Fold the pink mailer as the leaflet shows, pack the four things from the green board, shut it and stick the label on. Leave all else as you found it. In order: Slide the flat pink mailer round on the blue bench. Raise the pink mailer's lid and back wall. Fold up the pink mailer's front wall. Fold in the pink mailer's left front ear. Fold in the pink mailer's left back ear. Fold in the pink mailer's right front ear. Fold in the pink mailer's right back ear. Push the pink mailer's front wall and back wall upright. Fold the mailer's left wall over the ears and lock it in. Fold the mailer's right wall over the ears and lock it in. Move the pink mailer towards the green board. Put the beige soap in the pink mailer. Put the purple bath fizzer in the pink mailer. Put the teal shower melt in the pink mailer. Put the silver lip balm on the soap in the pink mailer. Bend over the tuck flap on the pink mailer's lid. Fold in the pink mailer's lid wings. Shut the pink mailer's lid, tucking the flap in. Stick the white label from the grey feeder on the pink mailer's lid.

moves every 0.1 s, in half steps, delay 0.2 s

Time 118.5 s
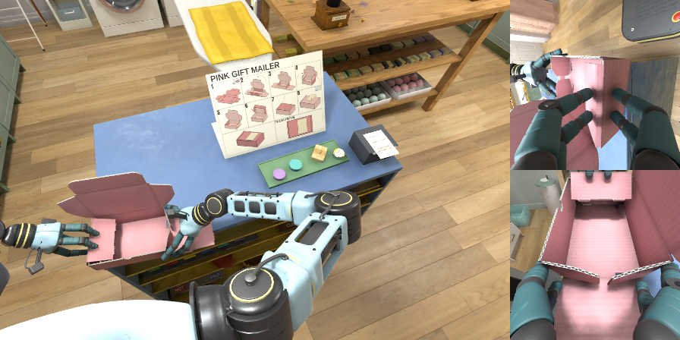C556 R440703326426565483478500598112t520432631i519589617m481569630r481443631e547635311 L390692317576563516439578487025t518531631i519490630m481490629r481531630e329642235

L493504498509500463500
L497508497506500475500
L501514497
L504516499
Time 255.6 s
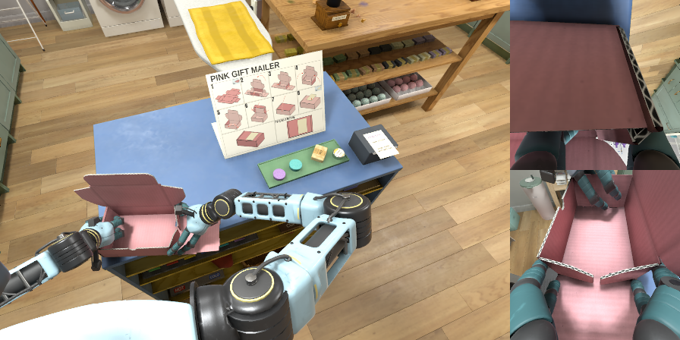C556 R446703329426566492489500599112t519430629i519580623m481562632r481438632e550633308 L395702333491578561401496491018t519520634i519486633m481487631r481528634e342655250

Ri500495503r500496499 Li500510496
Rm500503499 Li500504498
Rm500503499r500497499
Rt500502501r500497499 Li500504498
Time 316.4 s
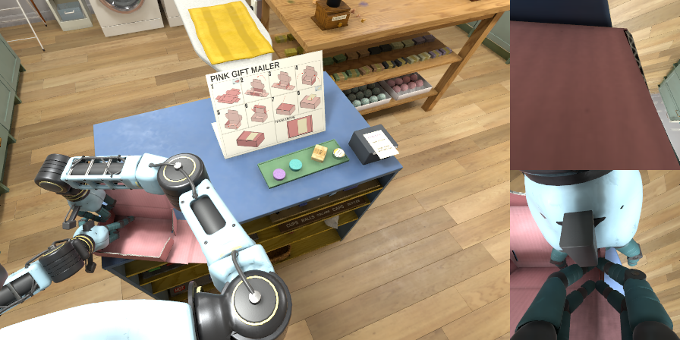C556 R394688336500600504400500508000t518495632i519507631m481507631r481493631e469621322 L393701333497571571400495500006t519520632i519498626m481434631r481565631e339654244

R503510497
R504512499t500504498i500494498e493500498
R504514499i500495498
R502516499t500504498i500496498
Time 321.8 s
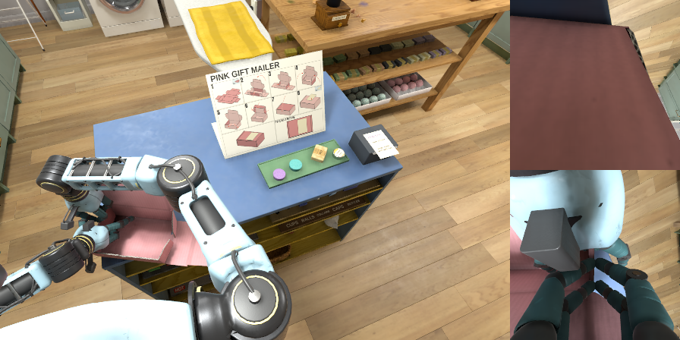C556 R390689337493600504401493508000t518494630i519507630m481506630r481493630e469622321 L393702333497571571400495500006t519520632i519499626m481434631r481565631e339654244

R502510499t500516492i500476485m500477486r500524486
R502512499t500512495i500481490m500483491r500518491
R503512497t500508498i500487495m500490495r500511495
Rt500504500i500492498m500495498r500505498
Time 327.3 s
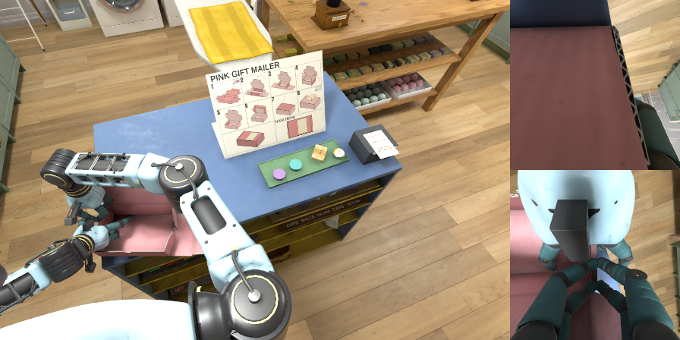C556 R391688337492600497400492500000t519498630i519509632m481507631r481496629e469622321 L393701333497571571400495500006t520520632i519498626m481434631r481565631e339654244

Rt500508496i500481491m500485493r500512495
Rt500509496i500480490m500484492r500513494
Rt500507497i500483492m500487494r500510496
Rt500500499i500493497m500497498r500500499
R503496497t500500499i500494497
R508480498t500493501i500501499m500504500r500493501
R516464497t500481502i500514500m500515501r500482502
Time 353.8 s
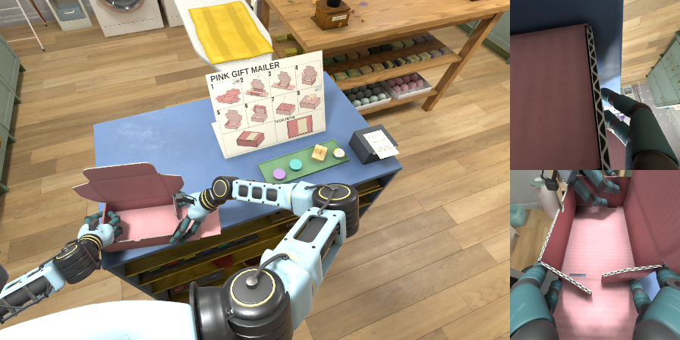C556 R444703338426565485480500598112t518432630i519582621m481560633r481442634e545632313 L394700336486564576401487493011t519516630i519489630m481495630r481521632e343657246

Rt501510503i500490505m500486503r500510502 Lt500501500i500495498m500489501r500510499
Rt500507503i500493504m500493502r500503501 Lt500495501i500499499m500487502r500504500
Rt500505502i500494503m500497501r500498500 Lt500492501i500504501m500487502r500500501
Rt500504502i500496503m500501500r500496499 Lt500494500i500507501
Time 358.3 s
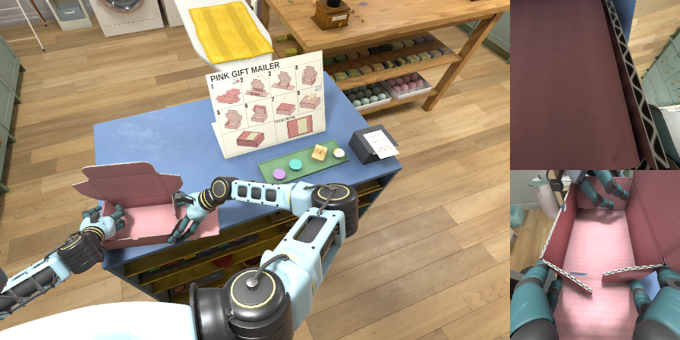C556 R443703338425565486481499598112t519432630i519584620m481561632r481441633e545633313 L392699341482564575402487487023t519519628i519481631m481474632r481529631e345659249

R503510495t500503501i500496502m500504499r500495498
Rt500506502i500492504m500498501r500500501
Rt500510504i500488507m500492503r500506502 Lt499500501m500502499r500497500
Rm500491503r500507502 Lt499494501i500508500m500511499r500489500
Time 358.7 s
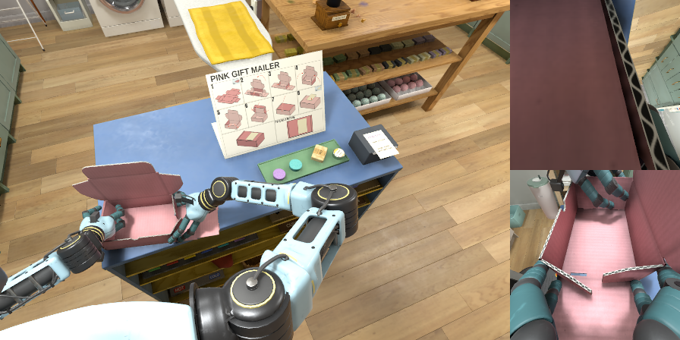C556 R443703338425565486481499598112t519432630i519584620m481561632r481441633e545633313 L392699341482564575402487488022t519518630i519481631m481474632r481529631e345658249

Rt500506503i500492505m500494502r500503501 Li500514497m500516496
Rt500503501i500494503m500497501r500499500 Li500513496m500516495r500491499
Rt500502501i500495503m500499500r500496499 Lt501495500m500516494r500495500
Rt500502500m500501499r500494498 Lt501494500m500515493
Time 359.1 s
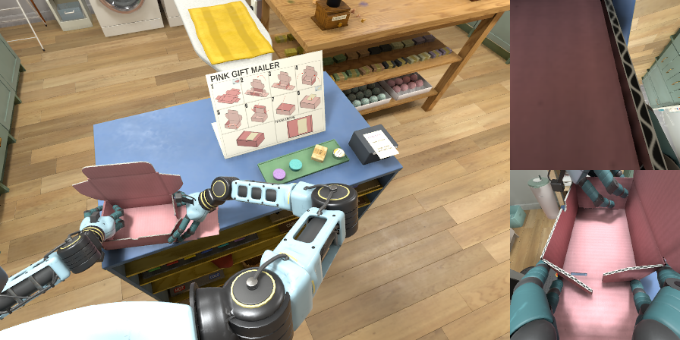C556 R443703338425565486481499598112t519433631i519584620m481562632r481442634e545633313 L392700341482564575402487488013t518515631i519486631m481485631r481520631e345658249

Rt500502501m500502500 Lt501492499m500515492r500496500
Ri500496502m500503499r500494498 Lm500514492r500495500
Rt500504501i500494503m500499500r500498499 Lt501492497m500514491r500494499
Rt500505502i500494504m500498501r500499500 Lt500492495i500505498r500494498
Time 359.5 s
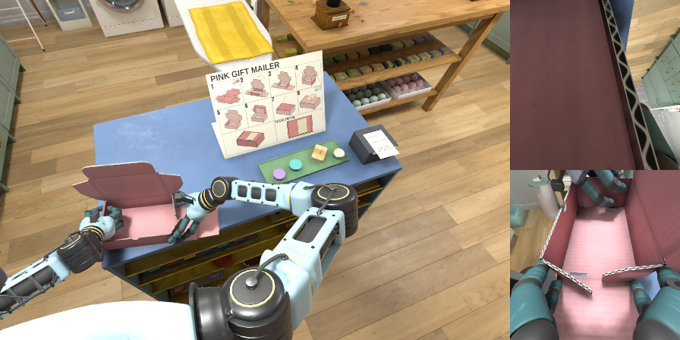C556 R443703338425565486481499598112t519432630i519584620m481561632r481441633e545633313 L392699341482564575402487488007t519513632i519490629m481496626r481518632e345658249

Rt500503501i500495503m500499500r500498499
Rt500505502i500494503m500497501r500501500
Rt500506502i500492504m500495501r500502500
Rt500505502i500493504m500496502
Rt500504501i500494503m500497501r500500501 Lt499500501r500499500
Rt500503501i500495503m500498501r500498500 Lr500499499
Rt500504502r500499500 L500500500t499499501
Rt500503501m501500500r500497499 L500502500t499496500i500504498r500496498
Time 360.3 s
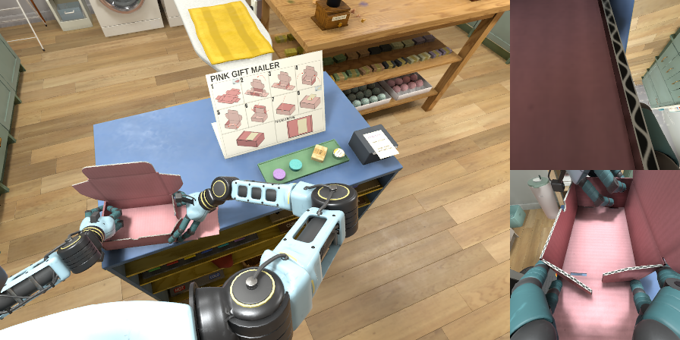C556 R443703338425565486481499598112t519433630i519583620m481561632r481441633e545633313 L392700341482564575402487488007t518514632i519491629m481498625r481519632e345659249

L498506501t499494499i500506498r500494498
Rt500505502i500493504m500496501r500501500 L498508501502500499500t500492498r500492498
Rt500507503i500491505m500494502r500503501 L498510501504500501500
Rt500505502i500493504 L498512501
Ri500494503m500496501r501500500 L499514503506500500500t501498498r500498500
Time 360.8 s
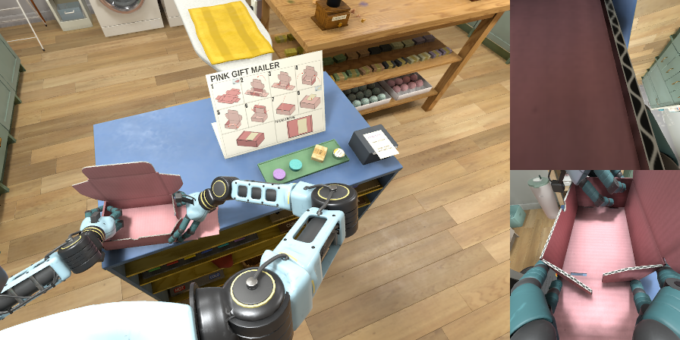C556 R443703338425565486481499598112t519433630i519584620m481561632r481442633e544633313 L392700341482564575402487488005t518514632i519493628m481498625r481518631e345659249

Rt500503501m500498501r500497499 L499516503t502497497r500497500
Rt500502501i500495503m501500500r500495499 L499518503506500498500r500495500e500502500
Rt500501500i500496502m500502499r500494498 L497518503506500498500t502494497r500493500
Rt500502501 L497520503t501491497r500491499
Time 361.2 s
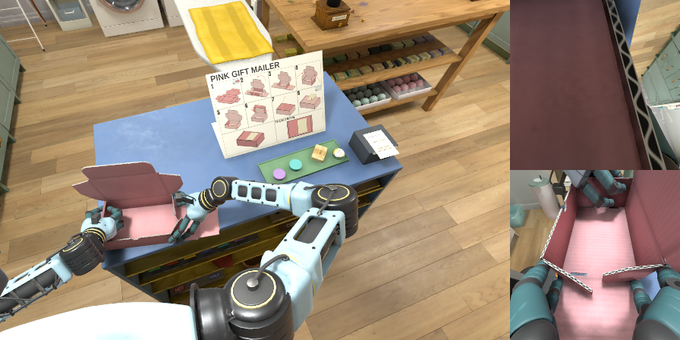C556 R443703338425565486481499598112t519433630i519584620m481562632r481442633e544633313 L392700341482561577402486487005t518515631i519493628m481498624r481519631e346659249

Rt500505502i500493504m500497501r500499500 L497522503504500501500t500489498r500489498
Rt500507503i500490506m500493503r500503501 L497524503
Rt500506502i500491505m500493502
Rt500504502i500493504m500495502r500500499 Lt500498500r500498499
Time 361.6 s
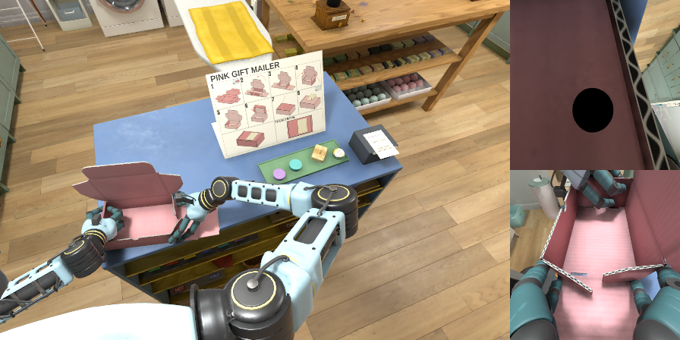C556 R443703338425565486481499598112t519433630i519584620m481562632r481442634e544633313 L392700341481559579402486487004t519514631i519494628m481499624r481518632e345659249

Rt500502501i500494504m500498501r500497499 Lt500497500r500497498
Rt500501500i500495503m501500500r500495498 Lt500496500r500497497
Rt500501500m500502499r500493498 L495520504t500493500r500494497
Ri500496503m500503499r500492498 Lt501490499r500491496
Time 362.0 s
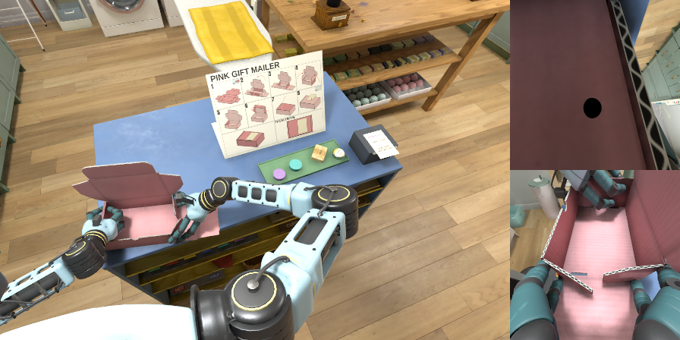C556 R444703338425565486481499598112t519433631i519584620m481562632r481442633e544633313 L392701341481558579402486487005t518515631i519494627m481499624r481520632e345659249

Rt500503501i500494504m500500499r500495499 Lt501488497r500488496
Rt500506503i500489506m500494502r500502501 Lt502486496r500487497
Rt500507502m500492502r500504500 L497520503503500497500
Rt500504502i500492505m500495502r500499500 L497522503508500498500
Rt500502501i500494504m500498501r500497499 L497522503510500499500
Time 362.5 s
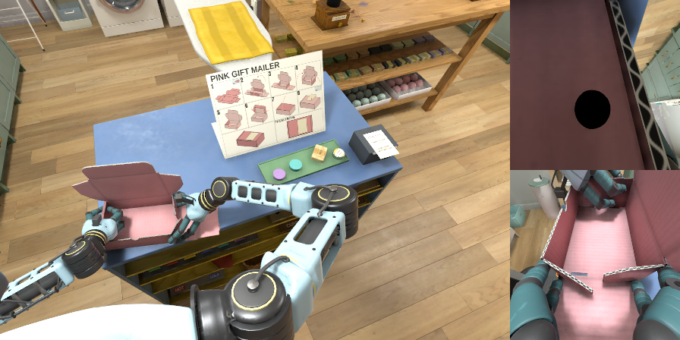C556 R443703338425565486481500598112t519434631i519584620m481562632r481442634e544633313 L392701341481558579402486487004t519513632i519494628m481498624r481519631e345659249

Rt500501500i500495503m500501500r500495498 L497524505510500499500
Rt500501500i500495503m500502499r500493498 L497524505510500499500
Rm500503499
Rt500500501i500496502r500492497
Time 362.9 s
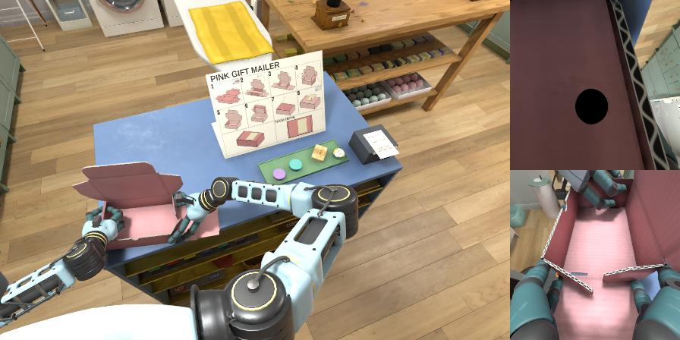C556 R443703338425565486481499598112t519433630i519585619m481562632r481442633e544633313 L392701341480556581402486486004t519513632i519493628m481498625r481518631e346660248

Rm500504498r500492497
hold
Rt500502500i500495502m500503499r500494498
Rt500502500i500496502r500493498
Rm500504499
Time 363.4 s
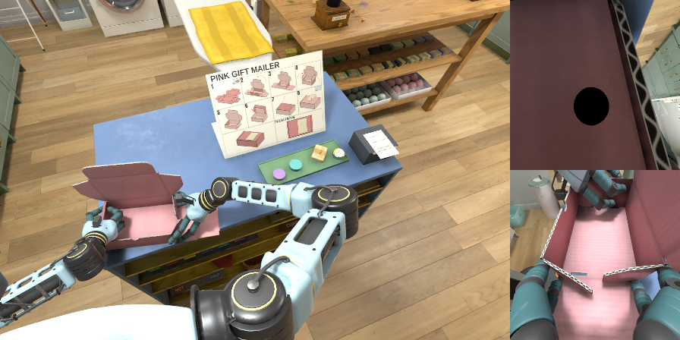C556 R443703338425565486481499598112t519432631i519584620m481562632r481441633e544633313 L392701341480556581402486486004t519513632i519493628m481498625r481518631e346660248

Rr500492498
Rm500504499r500493498 L497524505512502498500
Rt500503501i500496503m500501500r500496499 L497524503516502499500
Rt500504502i500494504m500498501r500498500 L497524503519502500500
Rt500505502i500493504m500496501r500500499 Lt499499498r500498500
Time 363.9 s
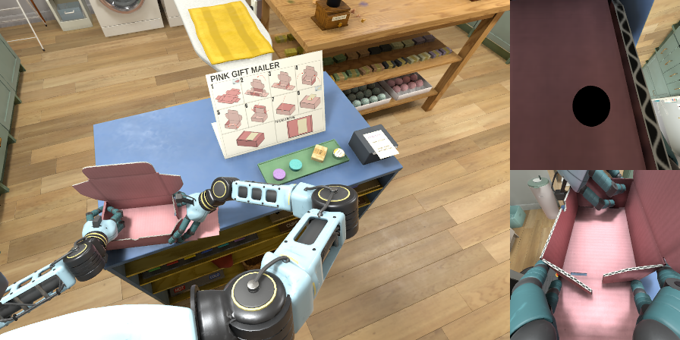C556 R444703338425565486481499598112t519432630i519584620m481562632r481441633e544633313 L392701341480555581402486486004t519513632i519493628m481498625r481518631e346660248

Rt500506502i500490506m500493502r500503500 Lt498498497r500497499
Rt500504502i500492505m500495502r500501500 Lt498497496r500495498
Rt500503501i500494503m500497501r500498499 Lt499494496r500491497
Rt500502501i500495503m500499501r500495499 Lt500490497r500488496
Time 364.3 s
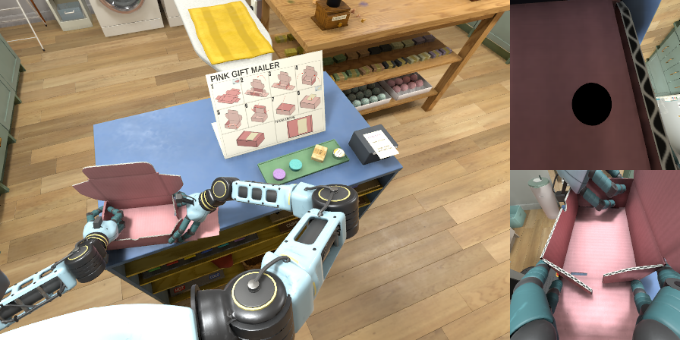C556 R444703338425565486481499598112t519433631i519584620m481562632r481442633e544633313 L393701341481554582402486486005t518516631i519495627m481499624r481520632e346660247

Rt500501500m500501499r500494498 Lt501487498r500485496
Ri500496502m500503499r500494498
Rt500501500r500493498
Rt500502501m500502499r500494498 L495522504513500500500r500496499
Rt500504501i500494503m500499500r500498499 L495520504508500499500r500494498
Rt500506503i500492505m500495502r500502501 L495516504503502497500r500492497
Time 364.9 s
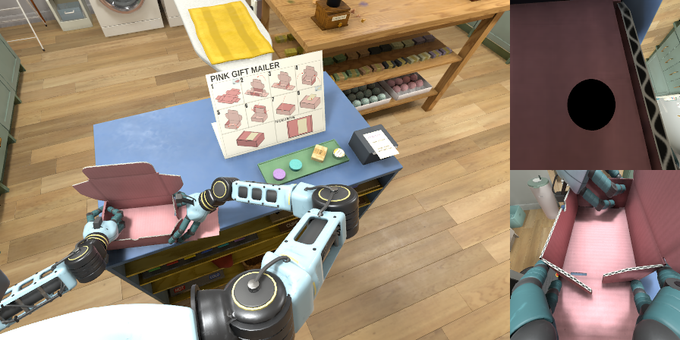C556 R444703338425565486481499598112t519432630i519584620m481562632r481441633e544633313 L393701341480553582402486485004t518514631i519494627m481499624r481519632e346660247

Rt500506502i500493504m500496502 L495512504499502496500r500490496
Rt500505502i500494504 L495510504496502495500r500488495
Rt500503501i500495503m500498501r500499500 L496506501492500496500r500486495
Rr500498499 L496504501490502495500
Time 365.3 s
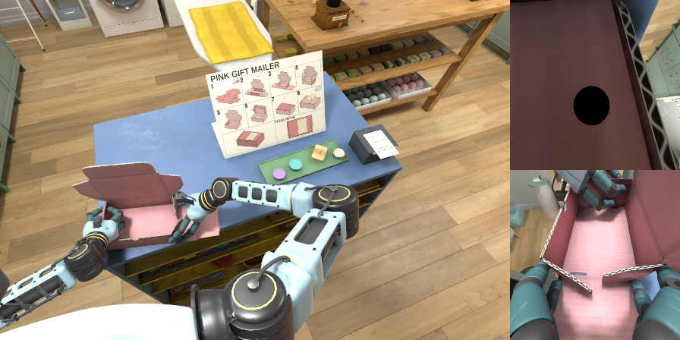C556 R444703338425565486481499598112t519433630i519584620m481562632r481442634e545633313 L392701341480556580402486486004t518514631i519494627m481499624r481519631e346660248

Rt500504501i500493504m500495501r500501500 L498500501486502496500
Rt500505502m500494502r500503501 L498498501486502496500
Ri500493504r500503501 L500498500489502497500
Rt500507502i500491504m500492502r500506501
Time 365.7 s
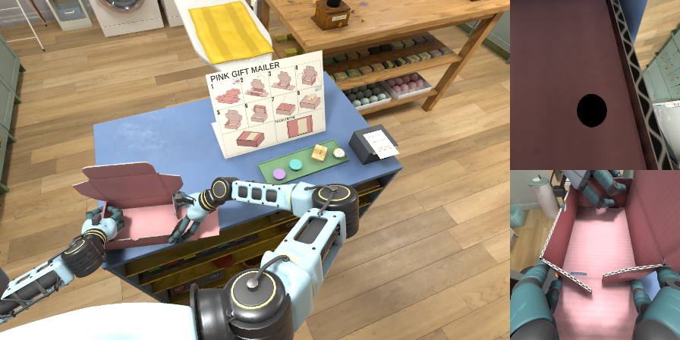C556 R444703338425565486481499598112t518433630i519583620m481561632r481441633e545633313 L392700341481561577402486487005t518513632i519493628m481498625r481518631e345659249

Ri500492504
Rt500506502i500493504m500493502r500504501
Rt500505502i500494503m500495501r500502501
Rt500503502i500496503m500498501r500499500
Rt500502501i500497502m500502499r500496499 Lt500501500i500493500m500493504r500499500
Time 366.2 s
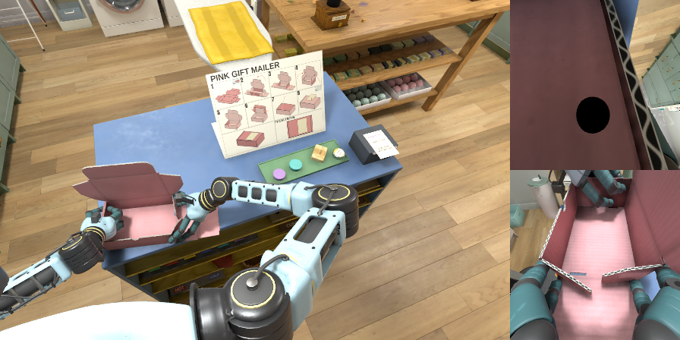C556 R444703338425565486481499598112t518432630i519583621m481561632r481441633e545633313 L392700341482563575402486488005t518513632i519492629m481498624r481518631e345659250

Rt500506502i500495503m500497501r500501500 Lt499500500i500493499m500486505r500498501
Rt500507503i500492505m500495502r500504501 Lt500499500m500485506r500497501
Rt500506502i500493504r500503501 Lt500499500i500493498m500485504r500496500
Rt500506502i500492504m500493502r500504501 Li500493498m500491501r500495499
Rt500505502i500493504m500494502r500503501 Li500493499m500497499r500494498
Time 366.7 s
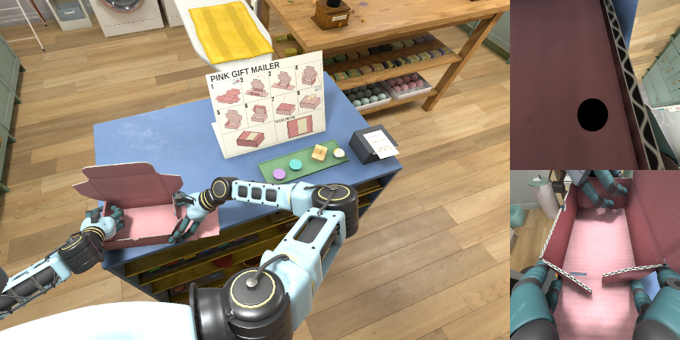C556 R444703338425565486481499598112t518433630i519583620m481561632r481441633e545633313 L392700341482564575402487488013t518514632i519486628m481486629r481518632e345659249

Li500495501m500501499
hold
hold
Rt500504501i500494503m500496501r500501500
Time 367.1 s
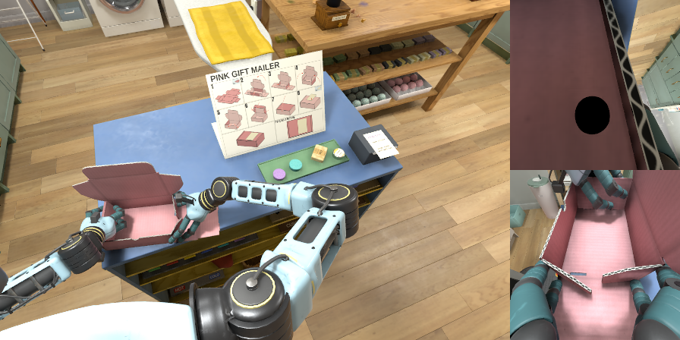C556 R444703338425565486481499598112t518432630i519583620m481561633r481441633e545633313 L392700341482564575402487488020t518514632i519479627m481481629r481517632e345659249

Ri500495503m500498501r500499500
Rt500503501m500499500r500498499
Rt500505502i500494503m500496501r500502500
Rt500509503i500490505m500490502r500508502
Rt500511504i500488506m500487503r500512503
Rt500509503i500491505m500489503r500509502 Lt500507500i500496500m500507501r500500499
Rt500506502i500493504m500492502r500506501 Lt500515499i500489500m500515494
Rt500504501i500495503m500496501r500501500 Lt500515499i500488500m500515494
Rt500503502i500495503m500499501r500498500 Lt500512499i500489500m500515493r500497498
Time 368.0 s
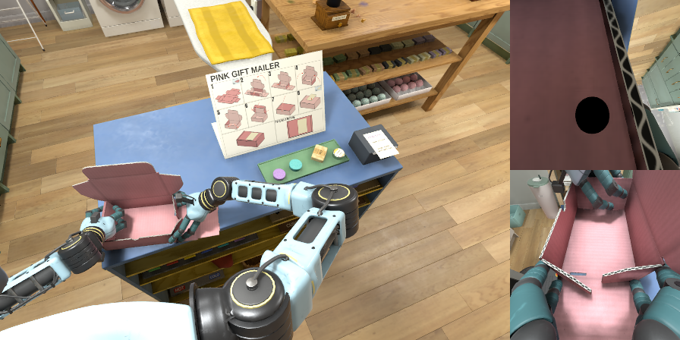C556 R444703338425565486481499598112t518433630i519582621m481561633r481442633e545633313 L392700341482564575402487488022t518515632i519477628m481483629r481517632e345658249

Rt500502501i500496502m500501500r500496499 Lt500504500i500496500m500514492r500495498
Ri500497502m500503499r500495499 Li500501500m500514492r500492498
Rt501504502i500495503m500499500r500499500 Lt500498501i500502500m500514492r500490499
Rt501505502 Lm500514492
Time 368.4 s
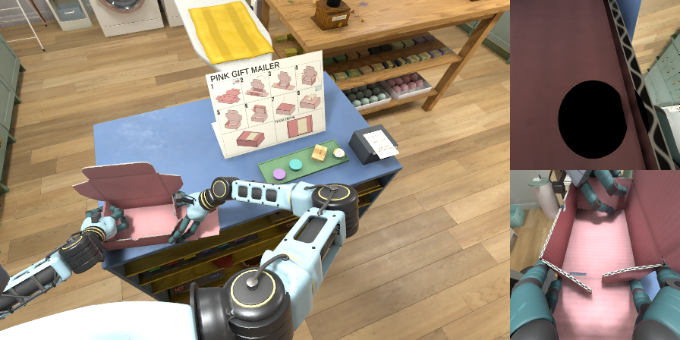C556 R444703338425565486481499598112t518432630i519583620m481561633r481441633e545633313 L392700341482564575402487488049t518531631i519466628m481493626r481519631e345659250

Rt501506502i500493504m500496501r500503501 Lm500514492r500491500
Rt500505502i500494503m500498501r500501500 Lr500490499
Rt500503501i500495503m500499500r500498499
Rt500504502m500498501r500499500
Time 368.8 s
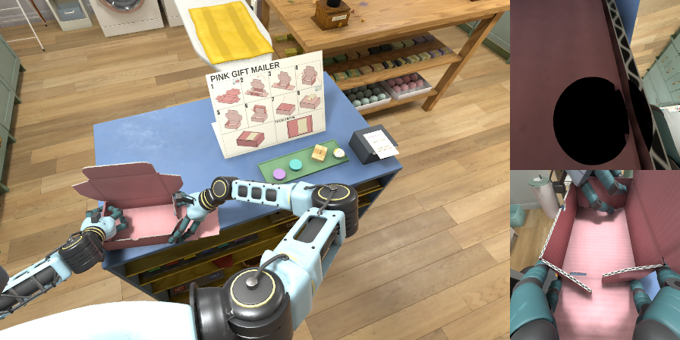C556 R444703338425565486481499598112t519432630i519583620m481561632r481441633e545633313 L392700341482564575402487488046t518529632i519467628m481496625r481518632e345659250

Rm500499501r500499500
Rt500503501r500498499
Ri500496503m500501500r500497499
Rt500502501i500497502m500504499r500494498 L501500502497500499500
Rt500503501i500496503m500502499r500496499 L501498502487496494500
Rt500506502i500492504m500497500r500501500 L503494501477490487500
Ri500491505m500496501r500502501 L503492501467488481500
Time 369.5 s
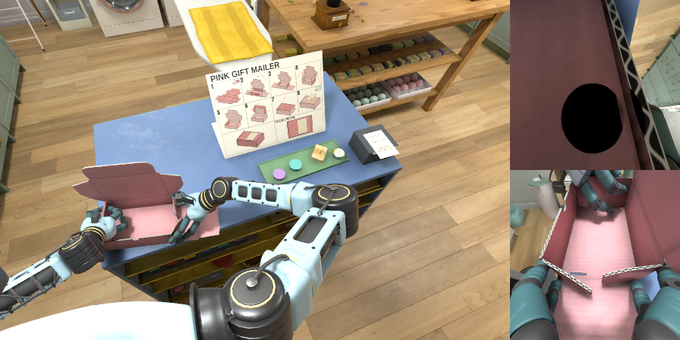C556 R444703338425565486481499598112t518432630i519584620m481561633r481441633e545633313 L392700341482564575402487488046t518529632i519467628m481496626r481518632e345659250

Rm500495501r500503501 L504490501460488480500
Ri500493504 L504490501457488478500
Rm500495502r500504501 L503490501456490476500
Rt500506502m500494502 L503490501456490476500
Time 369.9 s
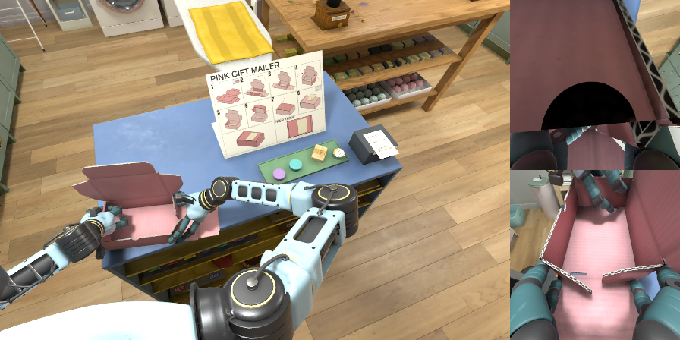C556 R444703338425565486481499598112t518433630i519583620m481561632r481441633e545633313 L393700341483575564402492484046t518529632i519467628m481496626r481517632e346658253

L501490502456492474500
Rt500504502i500494504m500495502r500502501 L501488502456494474500
Rt500503502i500495503m500498501r500499500 L501490502456494474500r500499498
Rt500502501i500496503m500501500r500496499 L500492500466496480500r500502498
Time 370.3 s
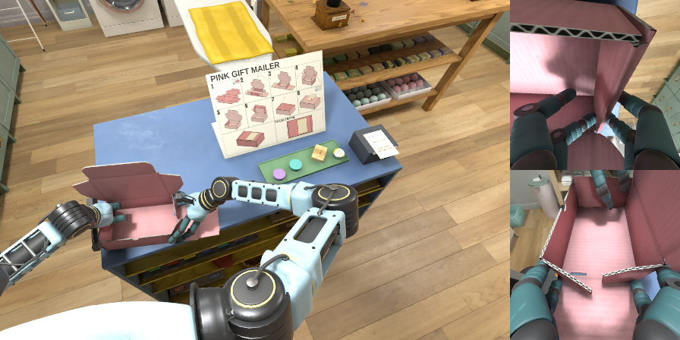C556 R444703338425565486481499598112t518433630i519583620m481561632r481441633e545633313 L393699341490589545402500479046t518529632i519467628m481496626r481517632e348657259

Rt500505502i500494504m500497501r500501500 L500494500r500503498
Rt500503501i500495503m500499500r500498499 Lr500499498
Rm500501500r500497499 Lr500494497
Rt500502501r500496499 Lr500490498
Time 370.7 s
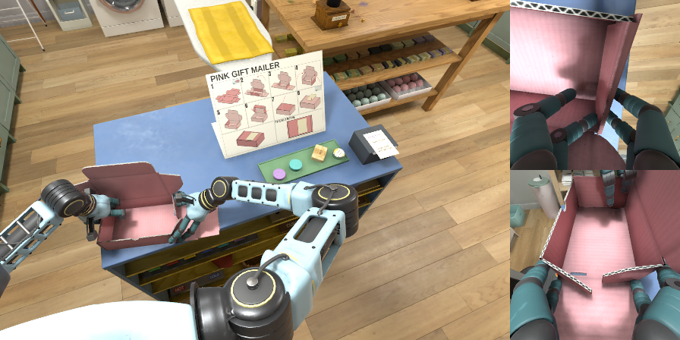C556 R443703338425565486481499598112t518432630i519584620m481561633r481441633e545633313 L394698341500596527403506476046t518529632i519467628m481498625r481521631e350655264

Ri500496502m500502499r500495498
Rm500503499 Lt500492499i500506503r500494501
Rt500502501r500494498 Lr500492501
Rm500505499r500494498 Li500515497
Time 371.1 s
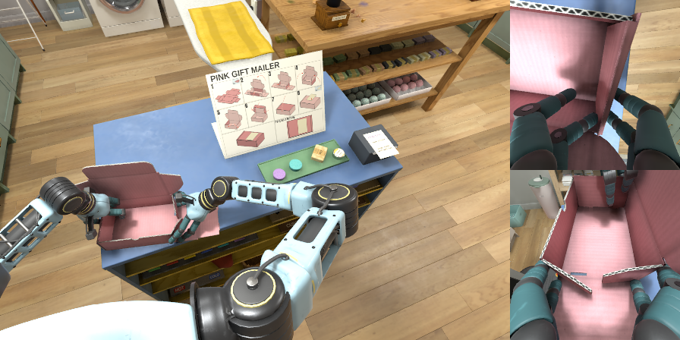C556 R443703338425565486480499598112t518432630i519584620m481561633r481441633e545633313 L394697341501597525403507476046t518529632i519467628m481498625r481520631e350655264

Rt500501500i500497502m500505498r500493498 Lt500493498i500516496r500490499
Lt501490497i500516496r500488498
Rm500506497 Lt501488495i500513496r500486495
Rt500503501m500504498r500494498 L500500500t501487495i500512496r500488495
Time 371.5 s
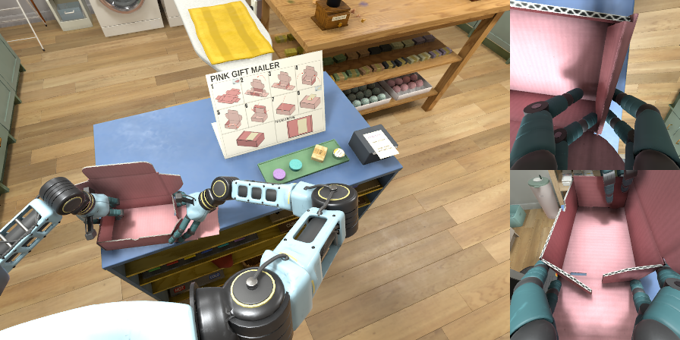C556 R443703338425565486481499598112t518431630i519584620m481561633r481440633e545633313 L393697340500597525403507476026t518524632i519482627m481497625r481519633e350655264

Rt500506502i500493504m500499501r500499500 Lt500486495i500512496r500490496
Rt501508503i500490506m500495502r500504501
Rm500494502r500505501
Rt500509503i500488506m500490502r500507501
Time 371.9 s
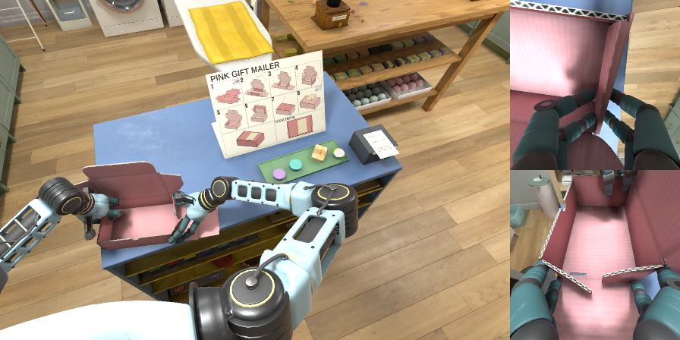C556 R443703338425565486481499598112t518432630i519584620m481562632r481441633e545633313 L393697341500597526403507476009t519521630i519496623m481496626r481516632e350655264

Rt500505502i500492505m500494502r500502501
Rt500503501i500494503m500497501r500499500
Rt500502501i500495502m500499500r500497499
Rt500503501i500495503r500498499
Rt500507502i500492504m500494502r500504501 Lt500496501m500495502r500507500
Rt500506502i500494504m500495502r500503501 Lt500487501m500489502r500513501
Lr500517502
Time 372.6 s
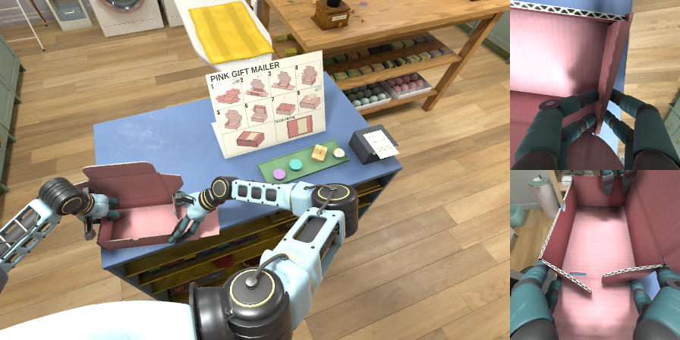C556 R443703338425565486481499598112t518432630i519583620m481561632r481440633e545633313 L393697340500597526403506477006t519520630i519498623m481496626r481517632e350655264

Rt500503502i500495503m500498501r500499500 Lm500490501r500517502
Rt500502501i500495503m500500501r500497499 Li500504498m500489501r500514500
Ri500496503m500502500r500495499 Li500505497m500490501r500512499
Rt501504502i500494504m500498501r500499500 Lm500493501r500509498
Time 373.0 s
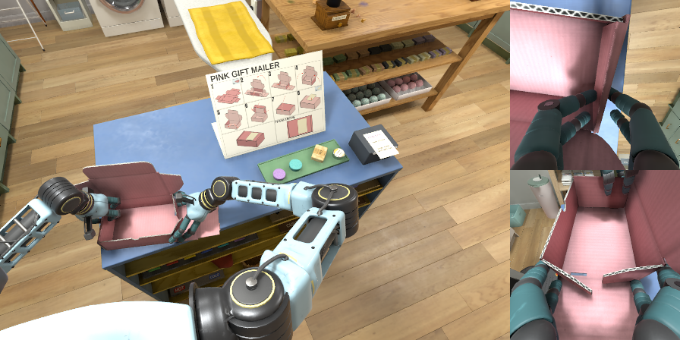C556 R444703338426565486481499598112t518432630i519584620m481562632r481441633e545633313 L393697340500597525403506476007t519519634i519496624m481485628r481533633e350655264

Rt501505502i500492505m500496501r500502501
Rt500508503i500488507m500491502r500507502
Rt500507502i500490505m500492502r500506501
Rt500505502i500492505m500494502r500504501
